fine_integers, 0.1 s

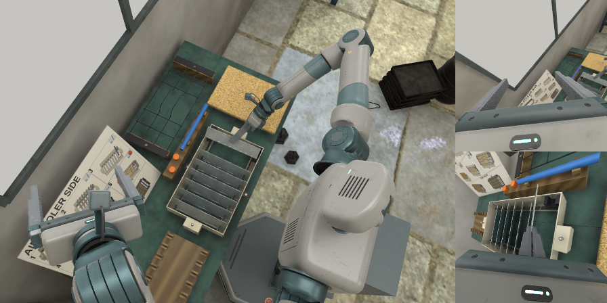R 416 -312 110, 37 57 -73, 0 -79 -62, 1. L 575 197 848, 66 -44 -61, -69 -68 -25, 128. Base. Camera 308 267 1460, 8 -36 -93, -92 -39 7
41614,-31172,11001,-24398,1611,-4692,126,57482,19652,84799,24434,-11918,13180,12800,0,0,0

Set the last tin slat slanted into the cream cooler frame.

41558,-31529,10300,-24405,1954,-4587,29,57608,19676,84748,24431,-11898,13172,12800,-4,0,1
